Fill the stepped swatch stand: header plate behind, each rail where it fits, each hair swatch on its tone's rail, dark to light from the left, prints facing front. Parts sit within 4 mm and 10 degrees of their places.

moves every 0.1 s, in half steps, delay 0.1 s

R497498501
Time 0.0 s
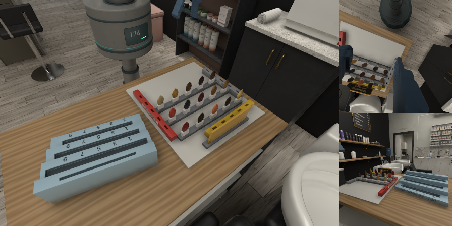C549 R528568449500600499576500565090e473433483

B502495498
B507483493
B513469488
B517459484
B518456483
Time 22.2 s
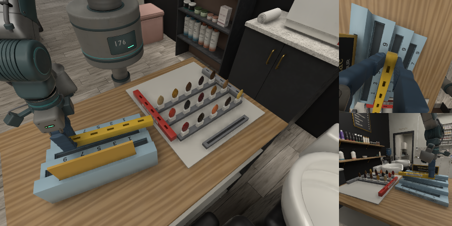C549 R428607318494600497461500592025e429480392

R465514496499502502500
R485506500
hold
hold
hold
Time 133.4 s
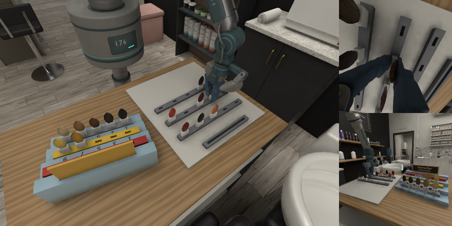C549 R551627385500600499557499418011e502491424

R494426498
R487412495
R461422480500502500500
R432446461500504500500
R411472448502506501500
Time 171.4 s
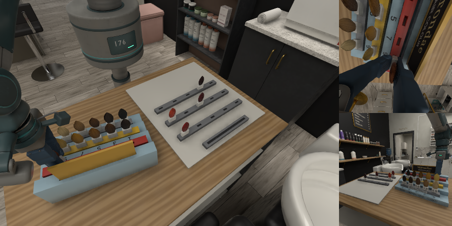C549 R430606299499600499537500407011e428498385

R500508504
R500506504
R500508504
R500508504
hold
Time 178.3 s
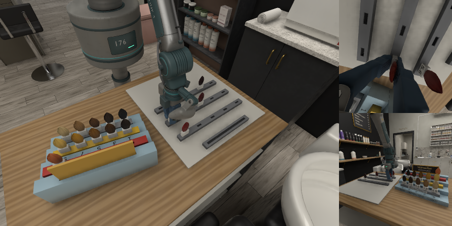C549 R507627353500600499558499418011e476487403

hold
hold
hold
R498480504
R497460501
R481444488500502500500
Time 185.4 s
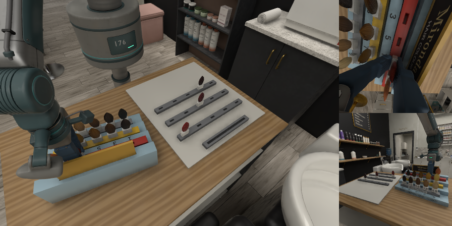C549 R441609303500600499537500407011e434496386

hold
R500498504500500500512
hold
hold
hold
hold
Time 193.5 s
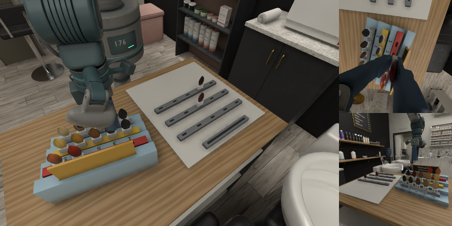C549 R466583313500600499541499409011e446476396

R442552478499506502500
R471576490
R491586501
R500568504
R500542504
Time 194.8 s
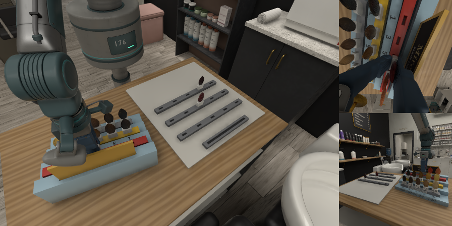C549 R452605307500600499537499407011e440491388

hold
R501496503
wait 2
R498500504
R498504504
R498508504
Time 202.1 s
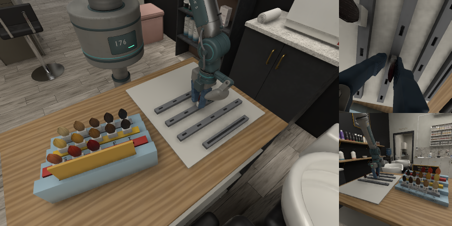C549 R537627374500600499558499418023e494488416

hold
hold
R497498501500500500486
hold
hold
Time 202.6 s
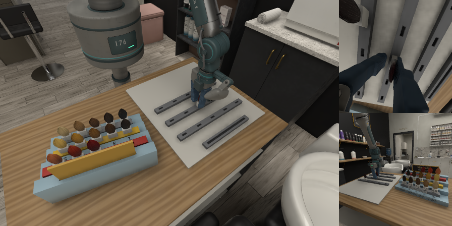C549 R537627374500600499558499418020e494488416

R497496501500500500497
hold
hold
hold
R497480501
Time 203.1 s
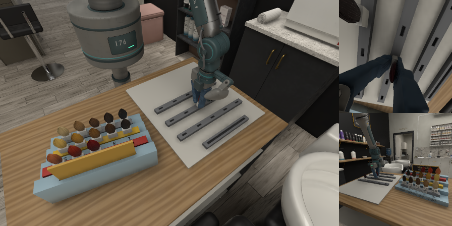C549 R537627374500600499558499418011e494488416

R496462498
R482452486500502500500
R462450471500504500500
R441450454500506500500
R429450442502506501500
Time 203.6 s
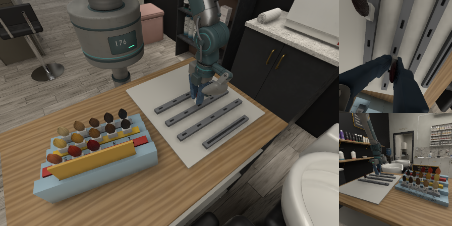C549 R531617370500600498556499417011e489482416

R424452438502506501500
R426452437500508500500
R426452439500508500500
R426452439500506500500
R426452439499506502500
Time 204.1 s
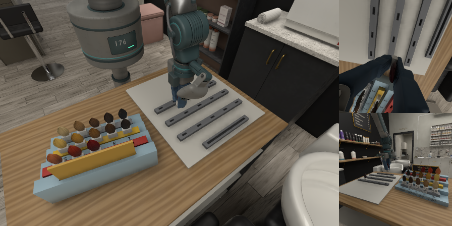C549 R512605353501600500551499414011e475474410

R425452441499506502500
R427450440499506502500
R427450440500508500500
R427452440500508500500
R425452441499506502500
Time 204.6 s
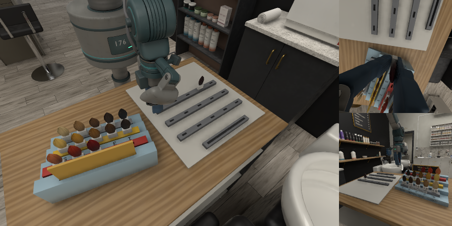C549 R492592336501600500545500411011e462470406

R426452439499506502500
R426456439498508499500
R424476438498508499500
R426498439499506502500
R438530451499506502500
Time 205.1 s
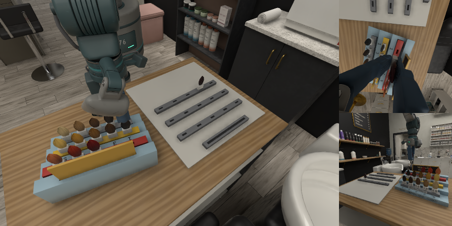C549 R471583319501600499539499408011e450471400

R458556465
R478576485
R494582500
R500566504
R500542504
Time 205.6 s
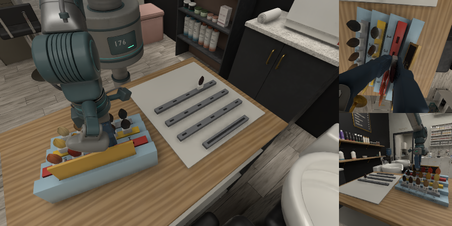C549 R464601312500600500537500407011e446485392

R500516504
R500502504500502500500
hold
hold
hold
hold
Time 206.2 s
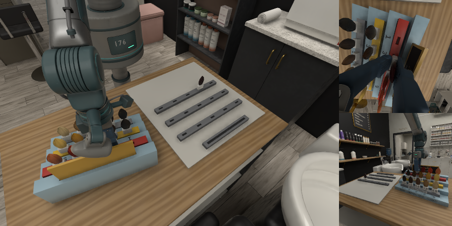C549 R464604312500600500537500407011e446488390

R502498505
hold
R502496505
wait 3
R498498504
R498502504
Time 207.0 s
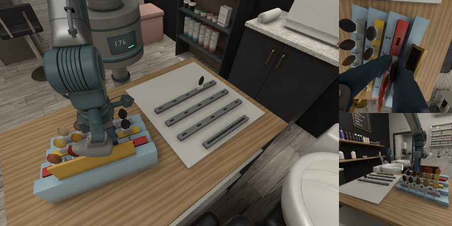C549 R464604312500600500537500407011e446488390

R498506504
R500508504
R500508504
R500508504
R499506502
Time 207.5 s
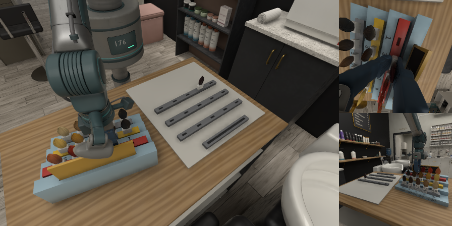C549 R464607312500600500537500407011e446489390

R501506503
R500504504
R500502504
hold
hold
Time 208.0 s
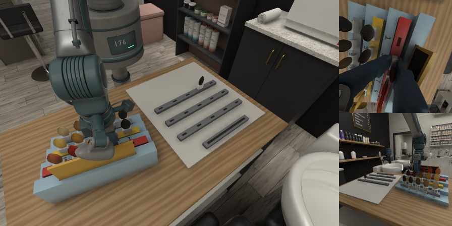C549 R464609312500600500537500407011e446491389

hold
R501496503500500500512
hold
hold
hold
hold
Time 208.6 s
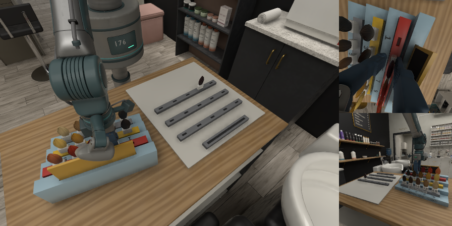C549 R464609312500600500537500407023e446491389

hold
R500480500
R501458498
R503428499
R503408503
R509406515500498500500
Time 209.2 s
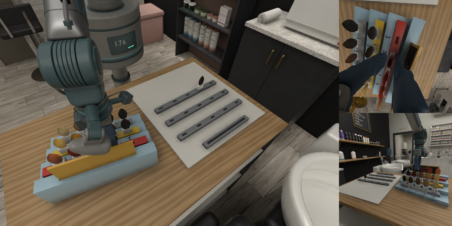C549 R464598311500600499537499407023e446486391

R521418528
R542444550500496500500
R559470572500494500500
R567496584500494500500
R567512584500494500500
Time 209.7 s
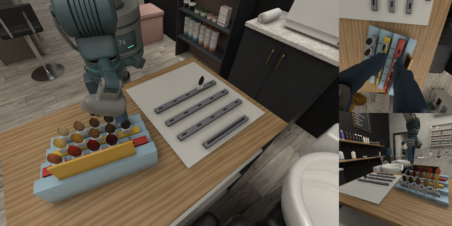C549 R474584323500600499540499408023e449471401

R568522582502494501500
R569522580502494501500
R569522580500494500500
R567520579500494500500
R567520579500494500500
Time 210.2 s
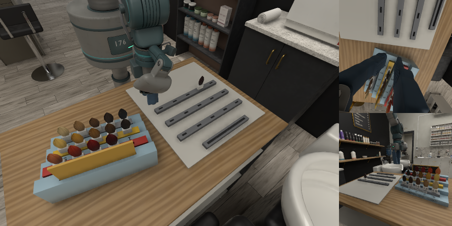C549 R492590345500600498545499411023e460464410

R569522580501494498500
R569522580501494498500
R567520579500494500500
R567520579502494501500
R567522579503494499500
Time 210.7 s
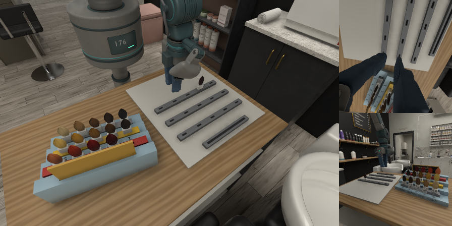C549 R510596366499600498550499413023e471462418

R566522577501494498500
R566522577501494498500
R567522579501494498500
R565522579500494500500
R562520575500494500500
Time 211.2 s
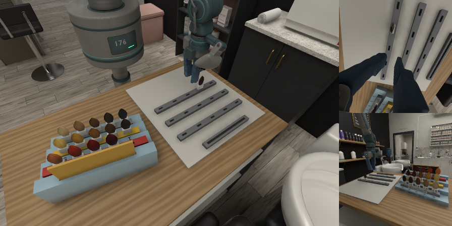C549 R529603387500600499555499416023e484464427

R557518567501494498500
R540514549
R524506531501498498500
R509500515
hold
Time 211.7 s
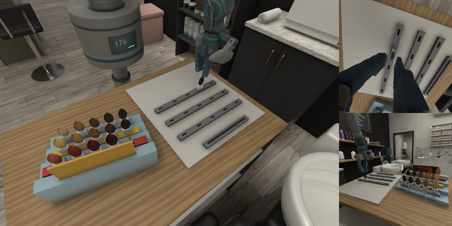C549 R541607400500600499558499418023e493467434

hold
hold
hold
R496498498
R494498498
hold
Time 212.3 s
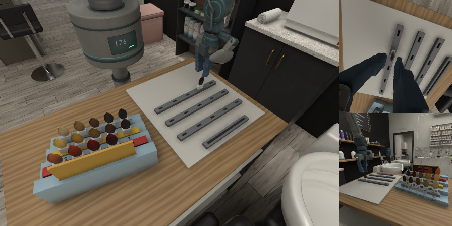C549 R541608400500600499558499418023e494467434

hold
hold
R497508501
R497522503
R497542501
R497554501
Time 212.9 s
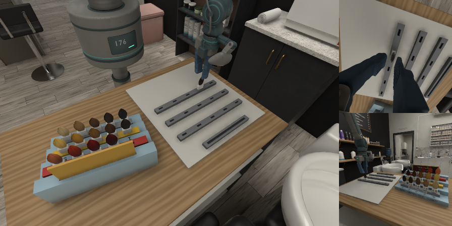C549 R540611400500600499558499418023e494469433

R496558500
R496556500
R496546500
R497530501
R497512503
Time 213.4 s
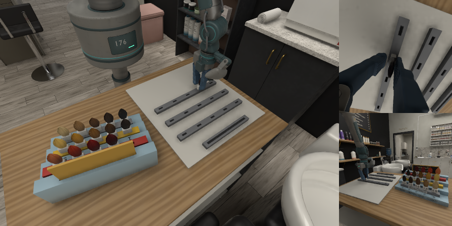C549 R540626400500600499558499418023e500480430

R496502505
R494498504
hold
hold
hold
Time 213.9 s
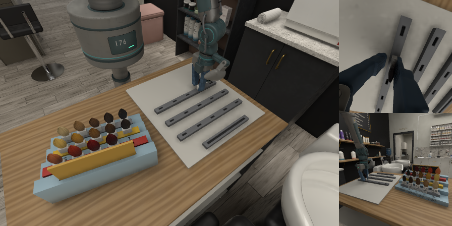C549 R540627401500600499558499418023e500481429

R497496501500500500486
hold
hold
hold
R497498501500500500497
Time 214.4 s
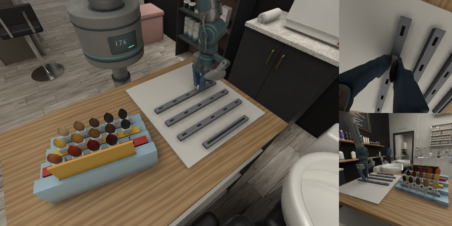C549 R540627401500600499558499418011e500481429

hold
R497498501500500500497
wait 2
R497480501
R494464498
R483452482500502500500
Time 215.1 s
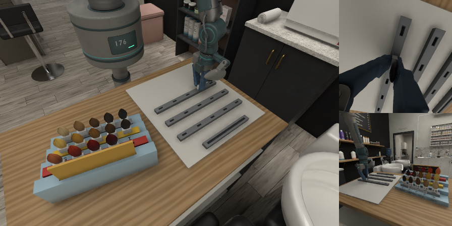C549 R540626401500600499558499418011e500480430

R469454466500504500500
R454454444500504500500
R445456430500506500500
R439456423500506500500
R439456423500506500500
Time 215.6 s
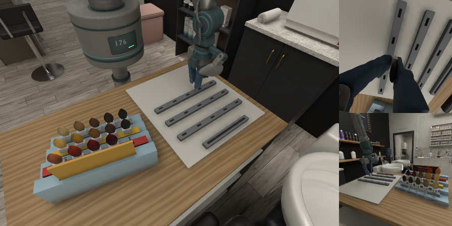C549 R531614390500600499555499416011e490471426

R438456425500506500500
R438456425500506500500
R438458425500506500500
R438458425499506502500
R438458425499506502500
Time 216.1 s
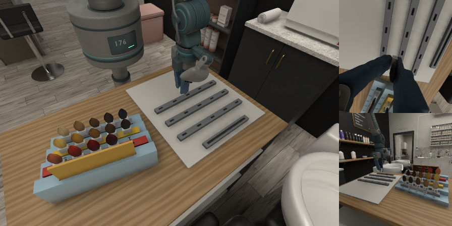C549 R515603369501600499550499414011e476466417

R440458426499506502500
R440456426500506500500
R440456426500506500500
R440456426497506501500
R440458426497506501500
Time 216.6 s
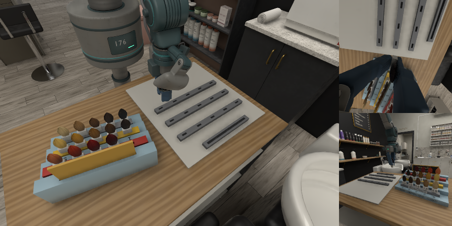C549 R499592348500600500545500411011e464465411

R440458426500508500500
R438464425500508500500
R439480423499506502500
R440500426499506502500
R451530441
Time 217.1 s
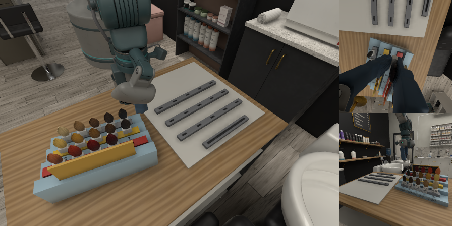C549 R482583326500600500540500408011e454469403

R465556460498504499500
R483576482
R497582497
R502566505
R502540505
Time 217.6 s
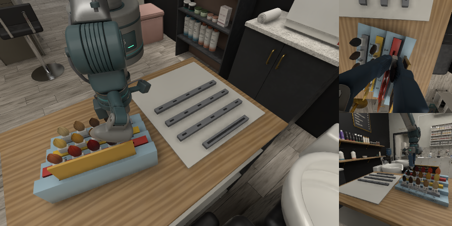C549 R474599316500600500537500407011e452484394

R500516504
hold
hold
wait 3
R502496505
hold
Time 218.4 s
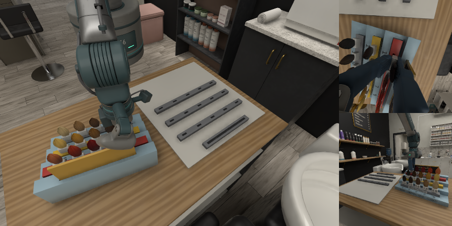C549 R475604316500600500537500407011e452487392

R502496505
hold
R501498503
hold
hold
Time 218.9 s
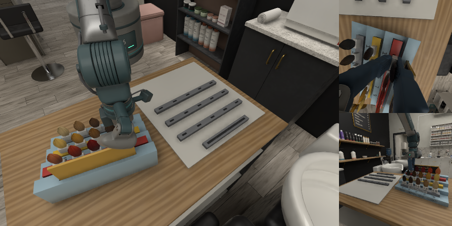C549 R475605317500600500537500407011e452487393

R500502504
R498506504
R498508504
R500508504
R500508504
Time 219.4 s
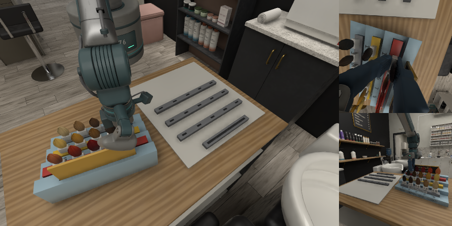C549 R475606317500600500537500407011e452488392

R500508504
R499508502
R501506503
R501502503
hold
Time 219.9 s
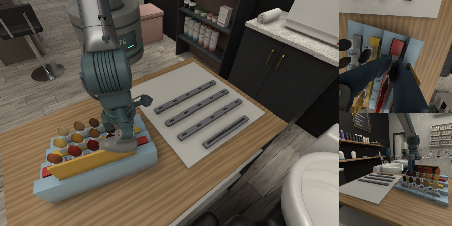C549 R475609317500600499537499407011e453489391

hold
R501498503
hold
hold
hold
R501498503500500500512
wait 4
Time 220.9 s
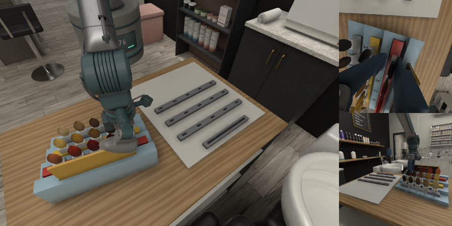C549 R475609317500600500537500407023e453489391

hold
R502482501
R503460497
R503428499
R500406506
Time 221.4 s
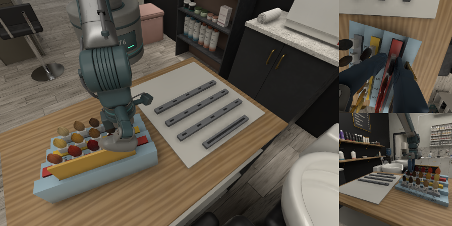C549 R475605316500600500537500407023e452488392

R494404519
R487418536500500500537
R476444564
R465466590
R458482606
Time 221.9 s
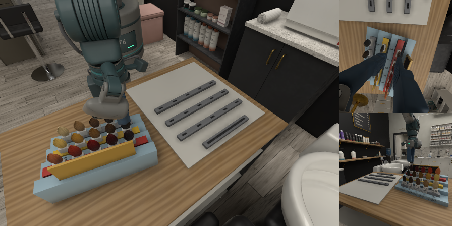C549 R472584323500600499537499407023e449469402

R460486607
R461488605
R462488603
R463490600
R466490592
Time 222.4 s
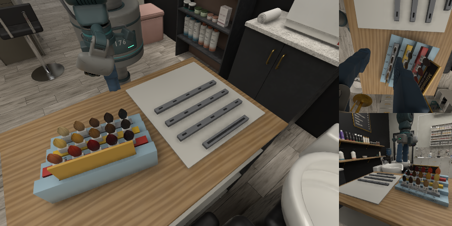C549 R461581350501600498537498407060e443450417

R474492567
R484494543
R493496521
hold
hold
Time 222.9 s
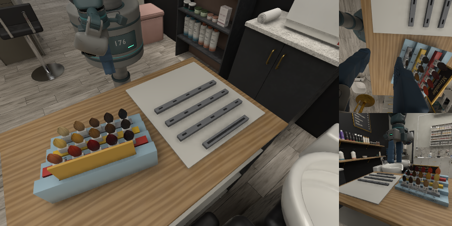C549 R455580366501600499537499407060e440443426

hold
hold
R498498504499500502500
hold
R501498503
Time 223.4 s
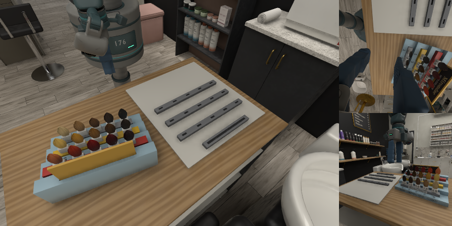C549 R455580366500600499537499407060e440443426

hold
hold
hold
hold
hold
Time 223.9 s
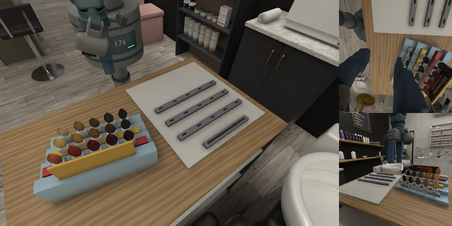C549 R455580366500600499537499407060e440443426

hold
hold
hold
hold
hold
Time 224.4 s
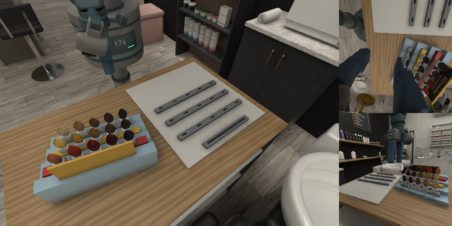C549 R455580366500600499537499407060e440443426

done
